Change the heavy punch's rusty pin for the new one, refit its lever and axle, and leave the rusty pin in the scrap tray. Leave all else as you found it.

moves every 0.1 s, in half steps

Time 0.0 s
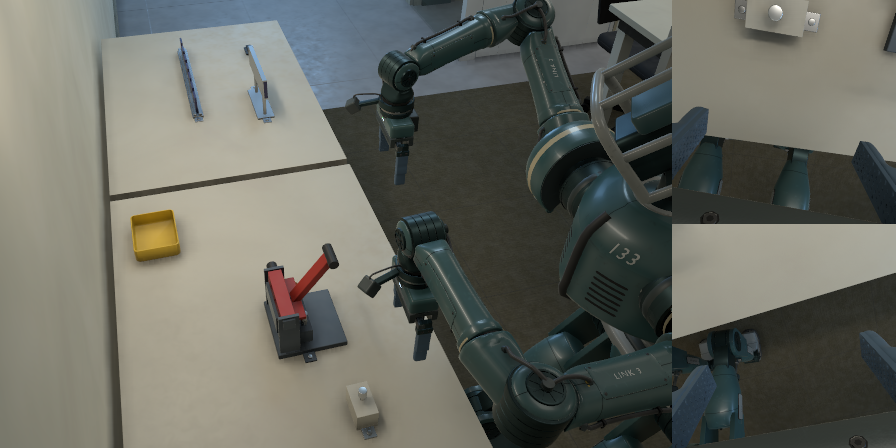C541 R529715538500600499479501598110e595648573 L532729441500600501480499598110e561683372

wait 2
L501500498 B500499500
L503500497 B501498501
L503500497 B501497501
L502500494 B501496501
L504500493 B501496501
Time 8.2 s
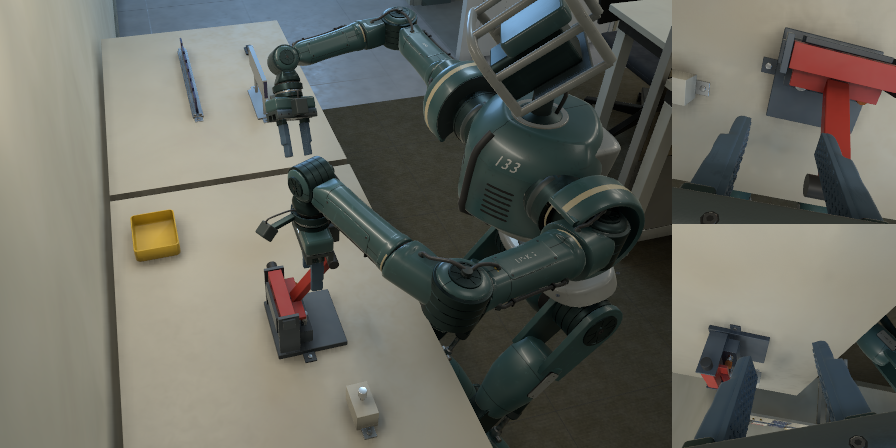C541 R479732572517577438578528556044e538683638 L490725468500600500473500596050e542680415

R482488408508518491500e438652465
R477484401511520491500
R478484391512520489500
R479484381510520488500e410552414
R478482375509522487500e413528409
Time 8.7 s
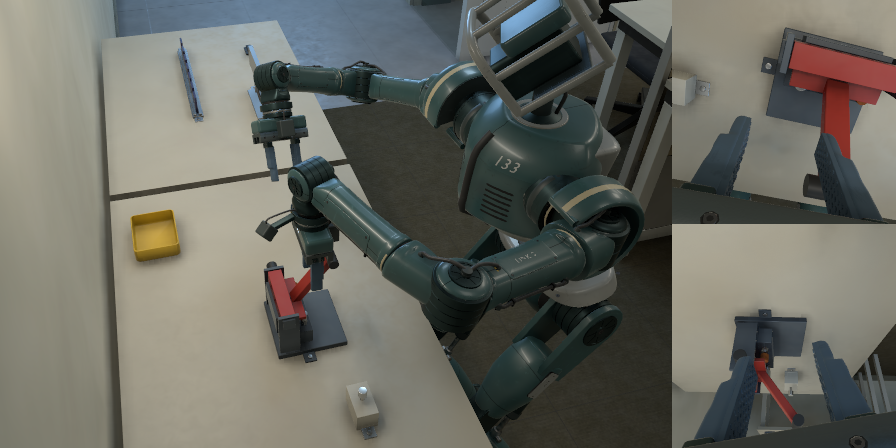C541 R474728544515581443588515544044e518712622 L490725468500600500473500596050e542680415

R478482375509522487500
R478490375510520488500
R478504375509518489500
R479524389505516491500
R481544412502510494500
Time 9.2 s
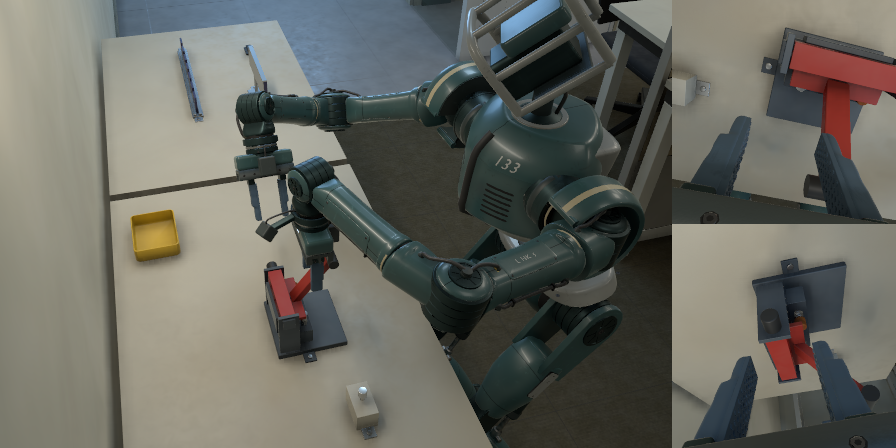C541 R468729509515584448596501529044e499716595 L490725468500600500473500596050e542680415

R485550437
R488544458500502500500
R494528479
R498512493
hold
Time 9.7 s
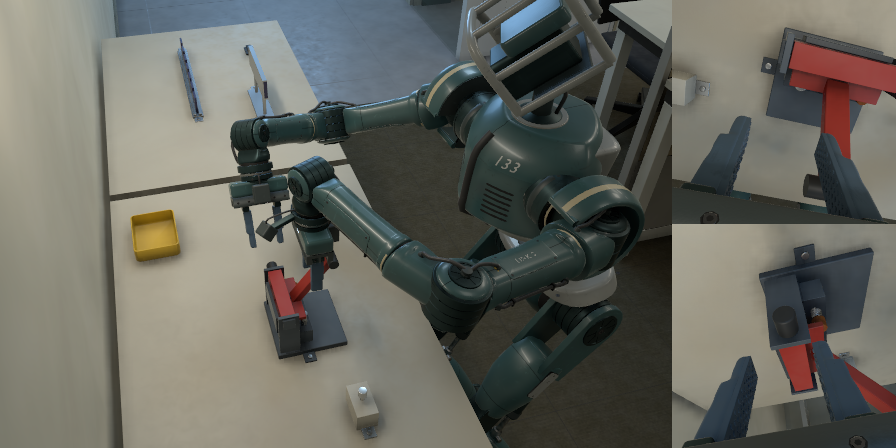C541 R466737501515584448596500527044e498719587 L490725468500600500473500596050e542680415

hold
R501512498507500501500
R504524495516502503500
R505534491522502506500
R506540490523500507500
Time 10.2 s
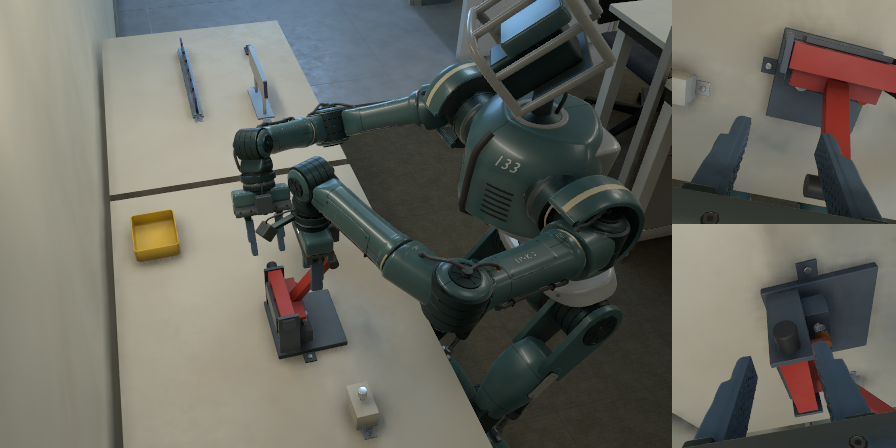C541 R467743500512590458596500527044e497719584 L490725468500600500473500596050e542680415

R506542490519500506500
R506538490513500503500
R504534493509500502500
R502530491
R501518496
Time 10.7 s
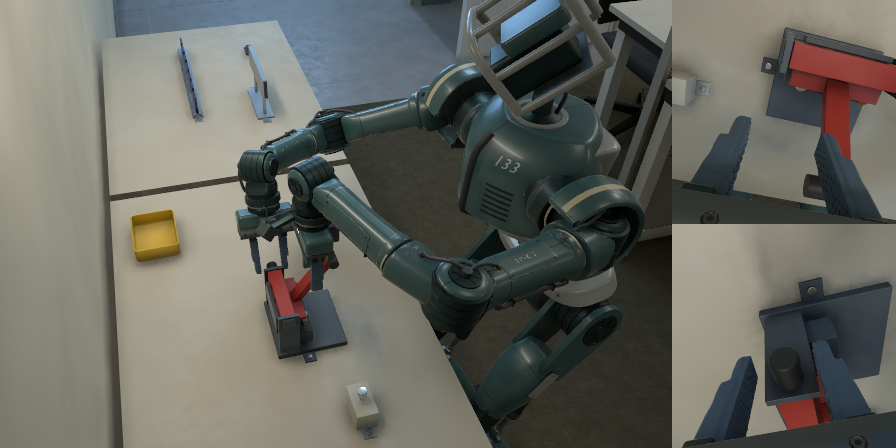C541 R469751497510594466596500527044e497720580 L490725468500600500473500596050e542680415

hold
hold
R500500500
R500500500500500500460
R500500500500500500460
R500500500500500500460
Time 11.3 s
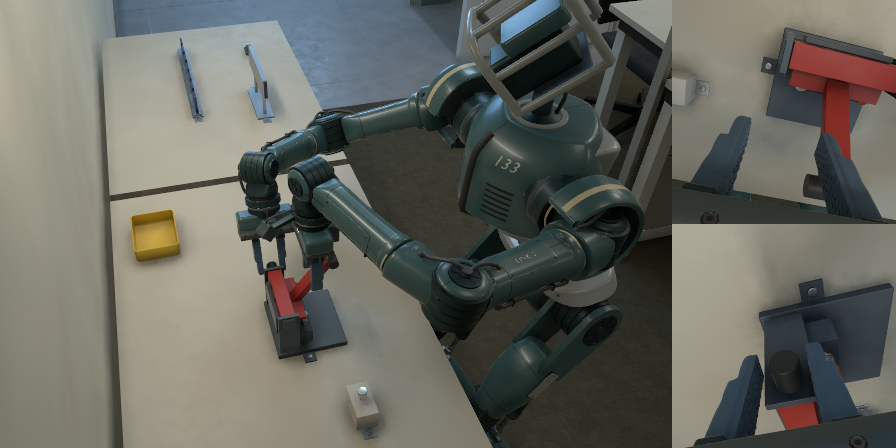C541 R469752497510594466596500527030e497721580 L490725468500600500473500596050e542680415

R500500500500500500466
hold
hold
R499500502
R496500510
R493500523 L500502503
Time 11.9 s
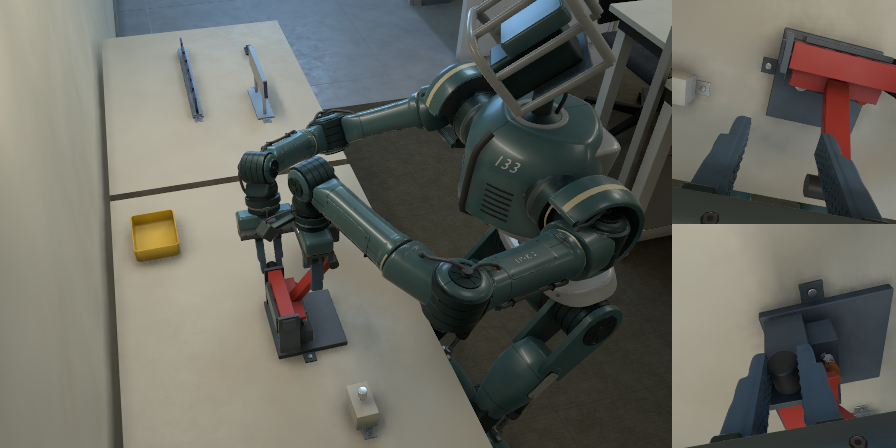C541 R469752498510594466596500527021e497721580 L490725468500600500473500596050e542680415

R489500541 L496508520
R485500554 L492518540
R482500567 L487530558
R480500575 L485540564
R478498581e516484558 L489552546
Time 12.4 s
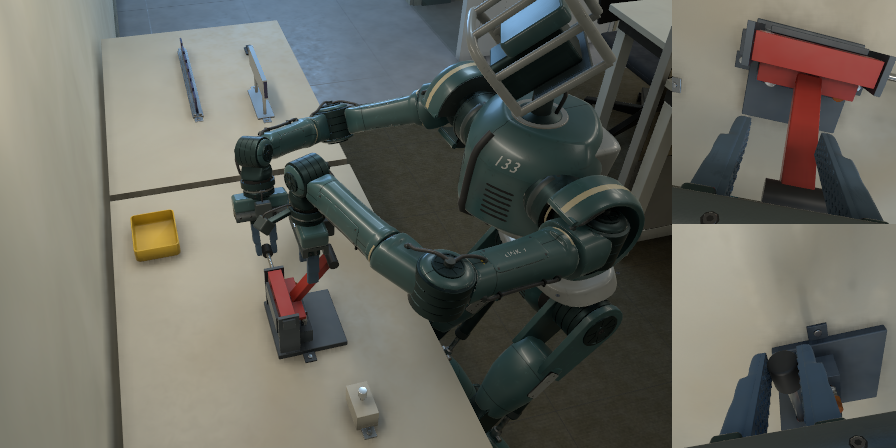C541 R464752513510594466596500527021e500720591 L488731479500600500473500596050e537683423

R479498582 L495562524
R480498578 L499558507
R481500574 L499548502
R483500559 L500538500
R489500543 L500532500
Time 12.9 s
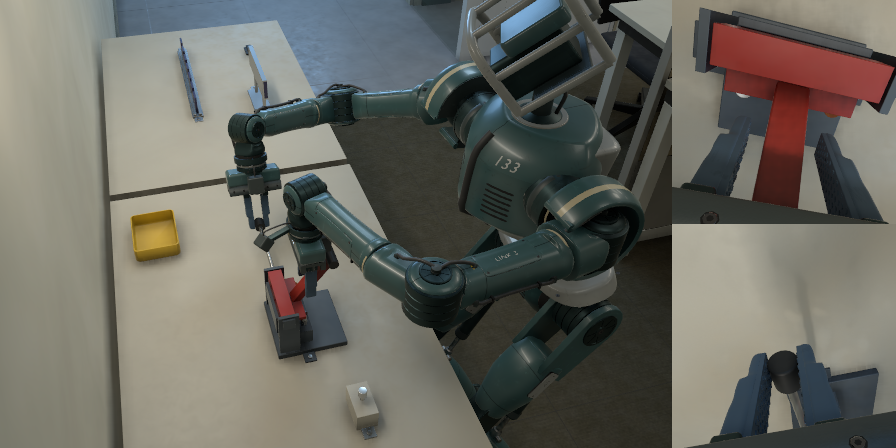C541 R459752533509594466596500527021e505717604 L487744482500600500473500596050e536690425

R494500522 L500520500
hold
hold
R500500500
L500500500500500500460
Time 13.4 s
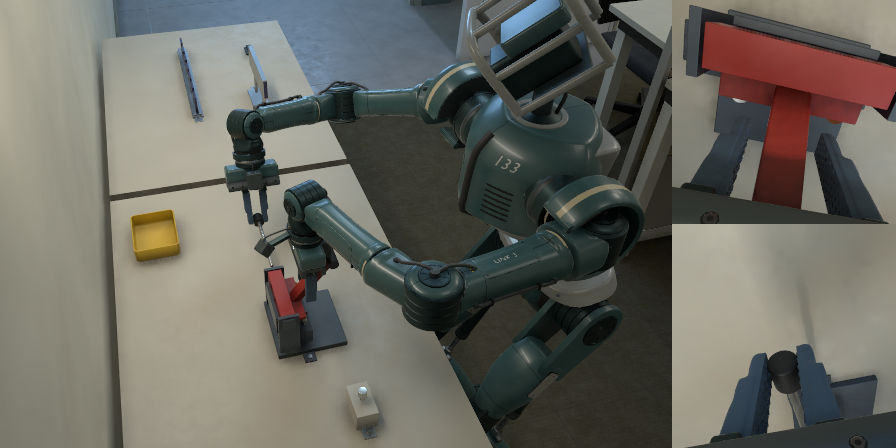C541 R458752536509594467596500527021e505716606 L487747482500600500473500596050e536691425

L500500500500500500460
L500500500500500500460
L500500500500500500463
hold
L501500498500500500500
R500502500 L501496498
